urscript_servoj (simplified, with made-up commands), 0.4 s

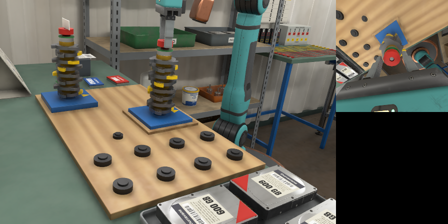R joints -32 -4 89 0 96 -140, 521 287 1109, 0 0 -100, -13 -99 0, 54. Camera 833 1107 1255, -35 -86 -38, -93 35 8
servoj([-0.5575, -0.0766, 1.5492, 0.0019, 1.6693, -2.4515])
rq_move(130)

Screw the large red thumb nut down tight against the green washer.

servoj([-0.5567, -0.0745, 1.5478, 0.0020, 1.6703, -2.4110])
rq_move(190)
